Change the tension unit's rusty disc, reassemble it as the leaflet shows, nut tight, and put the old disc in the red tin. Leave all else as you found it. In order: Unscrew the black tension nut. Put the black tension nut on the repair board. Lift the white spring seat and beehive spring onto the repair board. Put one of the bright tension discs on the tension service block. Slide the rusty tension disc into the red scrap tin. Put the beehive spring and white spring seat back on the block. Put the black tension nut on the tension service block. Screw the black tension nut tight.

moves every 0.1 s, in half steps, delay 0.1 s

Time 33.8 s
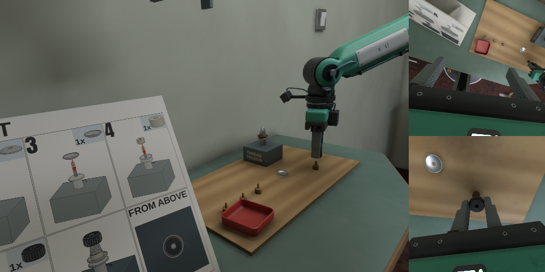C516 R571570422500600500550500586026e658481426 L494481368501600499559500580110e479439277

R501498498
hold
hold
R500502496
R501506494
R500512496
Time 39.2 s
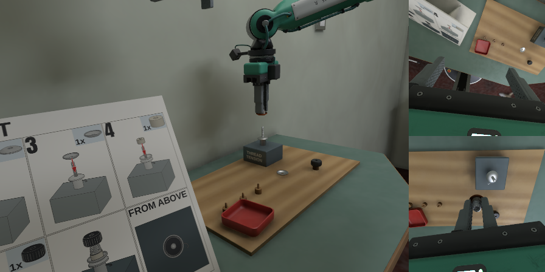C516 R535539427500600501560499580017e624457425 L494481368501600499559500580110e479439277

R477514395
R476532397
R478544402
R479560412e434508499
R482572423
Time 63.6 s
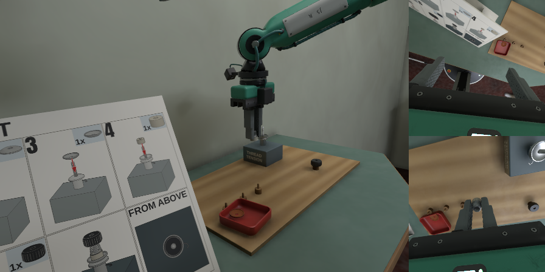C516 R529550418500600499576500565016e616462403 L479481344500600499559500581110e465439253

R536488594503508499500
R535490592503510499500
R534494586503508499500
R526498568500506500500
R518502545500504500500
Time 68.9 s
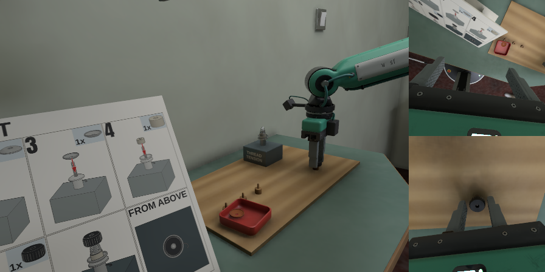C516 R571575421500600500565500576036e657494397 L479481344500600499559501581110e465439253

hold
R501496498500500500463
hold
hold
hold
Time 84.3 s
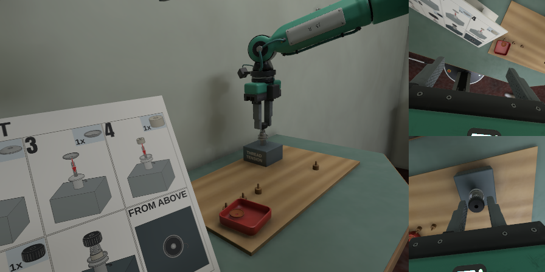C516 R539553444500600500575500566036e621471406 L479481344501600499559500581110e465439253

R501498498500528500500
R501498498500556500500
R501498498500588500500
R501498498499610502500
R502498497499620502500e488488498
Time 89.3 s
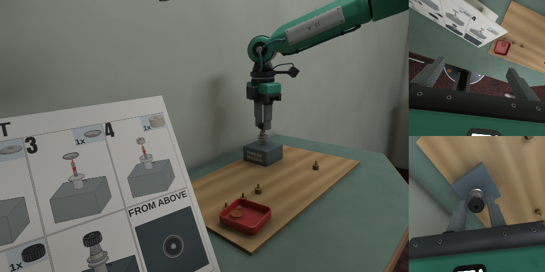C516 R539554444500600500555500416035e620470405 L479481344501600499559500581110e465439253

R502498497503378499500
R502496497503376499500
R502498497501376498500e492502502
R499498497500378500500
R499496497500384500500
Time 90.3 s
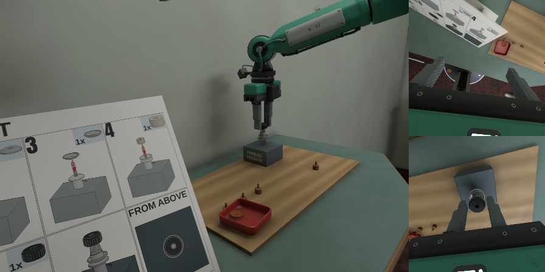C516 R539554444500600500575500566035e621472406 L479481344501600499559500581110e465439253

R500496496500528500465
R500496496500558500500
R500496496500590500500
R500496496500612500500
R500496496500622500500e485488498
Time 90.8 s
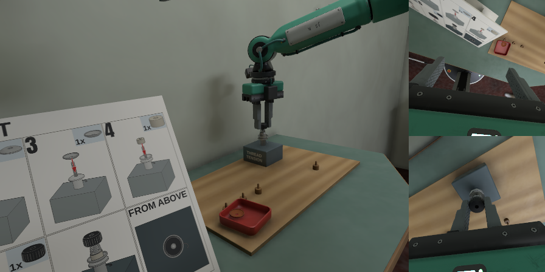C516 R539554444500600500597500523026e619469405 L479481344501600499559501581110e465439253

R500496496500624500500
R500496496499624502500
R500496496499624502500
R500496496499624502500
R500496496499624502500e484486496
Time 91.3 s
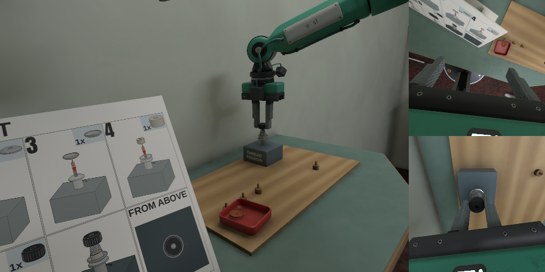C516 R539554444501600500563500423026e616463404 L479481344501600499559501581110e465439253

R500496496499622502500
R500496496499624502500
R500496496499624502500
R500496496499624502500
R500496496499626502500
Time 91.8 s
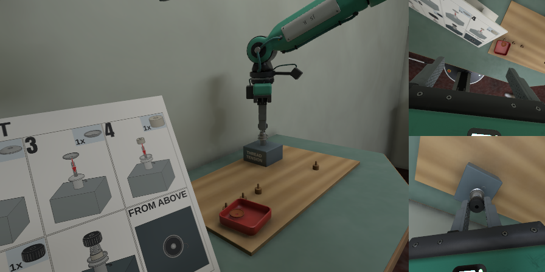C516 R539554444500600500459500409026e612457401 L479481344500600499559501581110e465439253

R500498496497624501500
R501498494497624501500e469478489
R501498494497624501500
R500498496499624502500e473482491
R500498496499624502500e480490495
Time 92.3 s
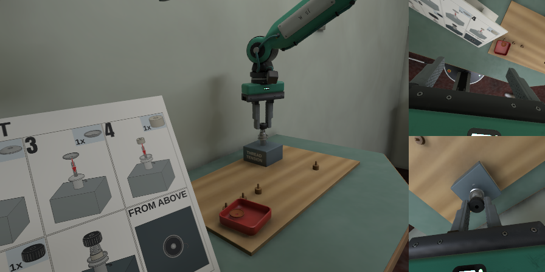C516 R539554444500600500400500497026e605450398 L479481344501600499559501581110e465439253

R500498496499626502500e491500499
R500498496499624502500e496506502
R500498496498626503500e500508504
R500498496498624503500e500508504
R500498496499616502500e500508504
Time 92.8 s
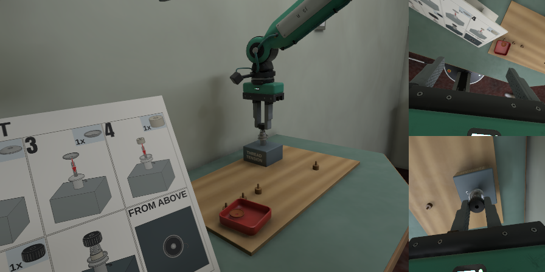C516 R539554444500600500455500589026e604449397 L479481344501600499559501581110e465439253

R500498496499600502500
R499498497499560502500
R499498497500524500500
hold
hold
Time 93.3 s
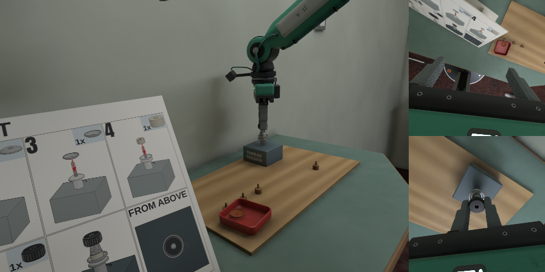C516 R539554444500600500512500599026e603448396 L479481344500600499559500581110e465439253

R499498497500472500510e508516509
R499498497500440500500
R502498497500410500500
R502496497503390499500
R502496497503380499500e528538520
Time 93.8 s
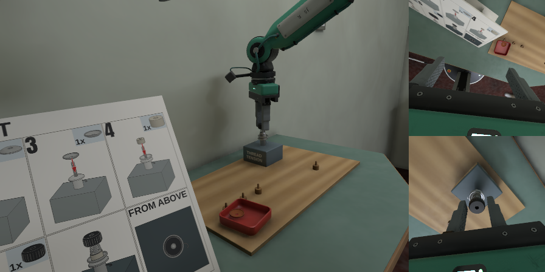C516 R539554444499600500465500594036e608452399 L479481344501600499559500581110e465439253

R500496496501374498500
R501498498500374500500
R499498497502376501500
R501498498502378501500
R500496496503376499500e514532512
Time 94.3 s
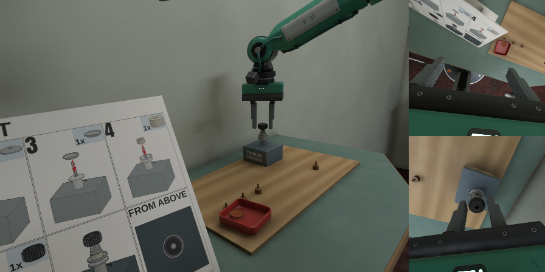C516 R539554444500600500400500510036e615460403 L479481344501600499559500581110e465439253

R502496497501376498500
R502496497500376500500
R499496497500378500500
R499498497502376501500
R501498498502376501500e507526508
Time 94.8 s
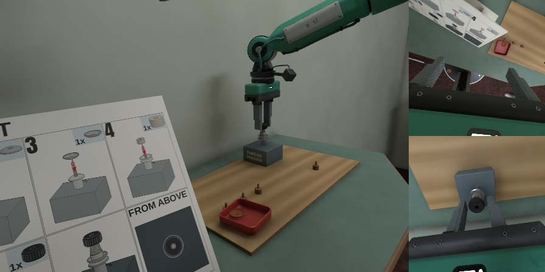C516 R539554444500600499447500415036e618466404 L479481344500600499559500581110e465439253

R502496497502376501500
R502498497500376500500
R500496496501374498500e500518504
R499498497503374499500e495506501
R501496498502376501500
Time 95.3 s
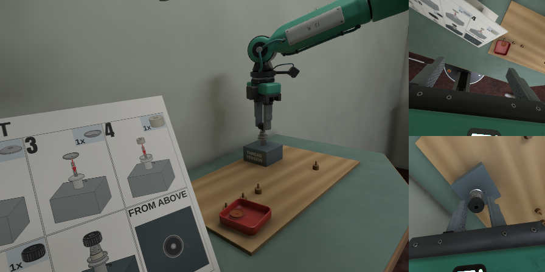C516 R539554443500600500554500416036e620470406 L479481344501600499559500581110e465439253

R499494497500376500500
R502498497501376498500
R501498498503378499500e488494500
R501498498502380501500
R499496497500398500500
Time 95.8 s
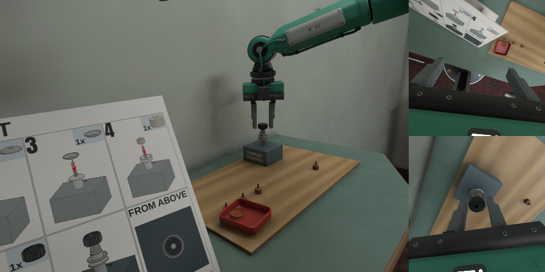C516 R539554444500600500599500511036e620470405 L479481344500600499559501581110e465439253

R502498497501424498500
R499496497501458498500
R500496496500484500500
hold
hold
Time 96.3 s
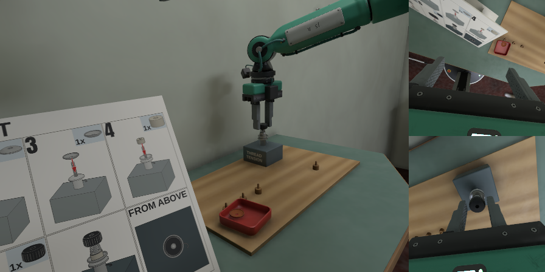C516 R539554444500600500584500555036e621471406 L479481344501600499559500581110e465439253

R501496498500528500464
R501498498500560500500
R499498497500590500500e489492499
R499498497500610500500
R499498497500622500500
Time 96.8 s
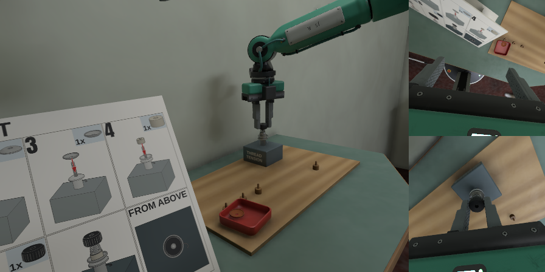C516 R539554444500600500599500510026e619469405 L479481344500600499559500581110e465439253

R502498497499624502500
R502498497499624502500e488486498
R502498497499624502500
R502498497499624502500
R502498497499624502500
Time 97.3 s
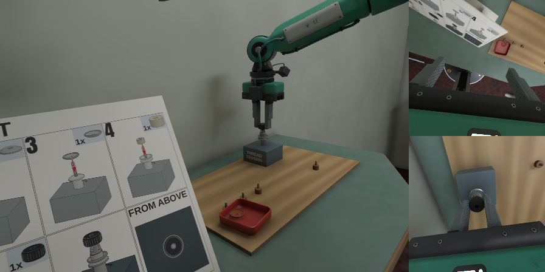C516 R539554444500600500553500415026e616463404 L479481344501600499559500581110e465439253

R502498497500624500500e481482494
R500498496498624499500
R500498496497622501500
R500498496497624501500
R501496494497626501500
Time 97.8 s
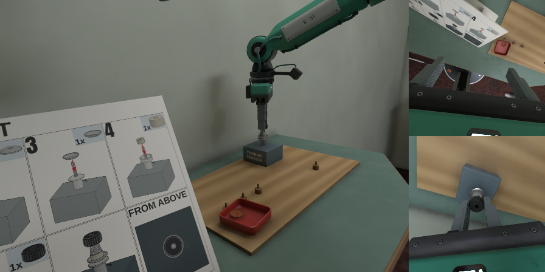C516 R539554444500600500448500415026e612457401 L479481344500600499559501581110e465439253

R501496494497626501500
R501496494497624501500
R501496494497624501500e464476486
R500496496497622501500e476488493
R499496497500618500500e488500500
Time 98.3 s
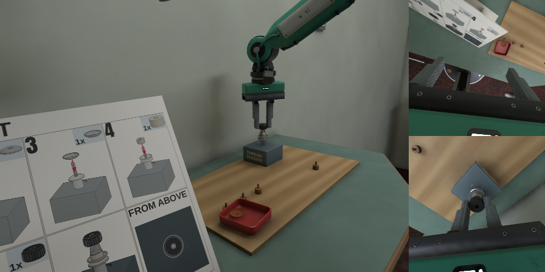C516 R539554444500600500400500510026e605450397 L479481344501600499559501581110e465439253

R501496498500592500500e499508506
R502498497500468500500e495504501
hold
hold
hold
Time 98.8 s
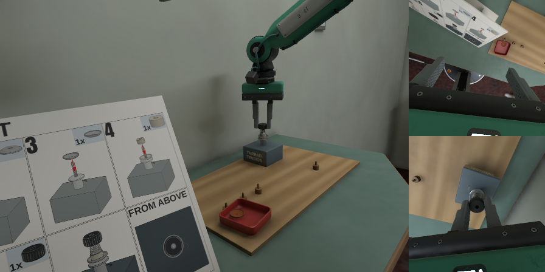C516 R539554444500600500404500528025e605449397 L479481344501600499559501581110e465439253

hold
R502498497500498500517
hold
hold
R499496497
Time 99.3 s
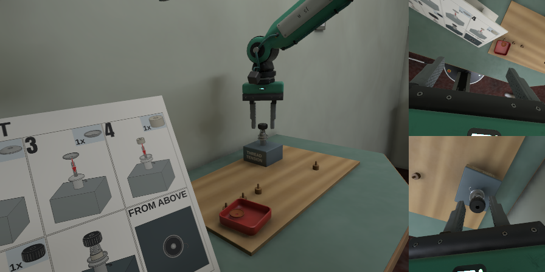C516 R539554444500600499404500527042e605450398 L479481344500600499559500581110e465439253

hold
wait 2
R501476498e510504503
R502450497e525500501
R506420485e534482489
R513404473e536466477
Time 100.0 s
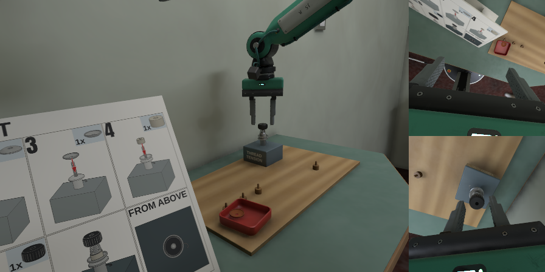C516 R539548444500600499404500527042e610448397 L479481344501600499559501581110e465439253

R520398456
R528410442
R527440444
R523468456
R512488475501500498500
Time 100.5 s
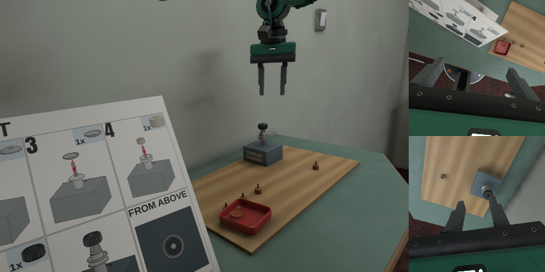C516 R545527432499600500404499527042e622438388 L479481344501600499559500581110e465439253

R506496490
hold
hold
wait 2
R499498497
hold
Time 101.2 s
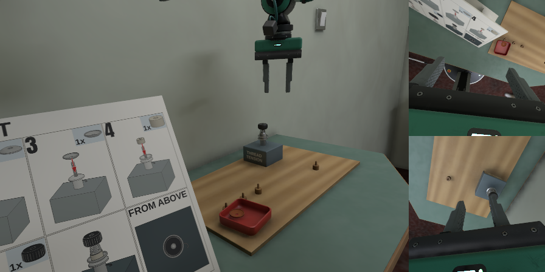C516 R546526430500600500404500527042e623437387 L479481344501600499559500581110e465439253

hold
hold
hold
hold
hold
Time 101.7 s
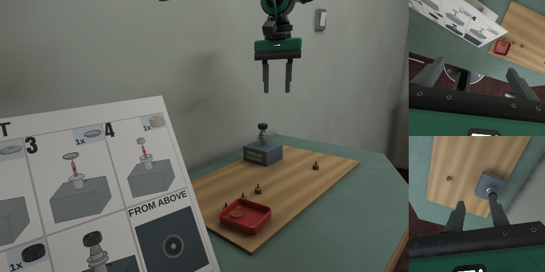C516 R546527430500600500404500527042e622437387 L479481344501600499559500581110e465439253

hold
hold
hold
hold
hold
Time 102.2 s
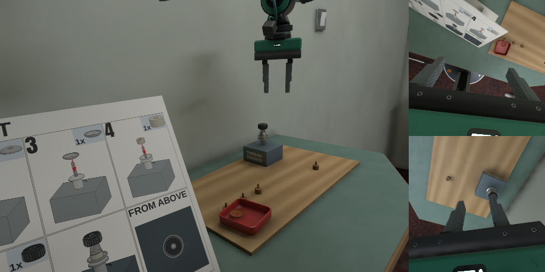C516 R546527430500600500404500527042e622437387 L479481344501600499559500581110e465439253

done
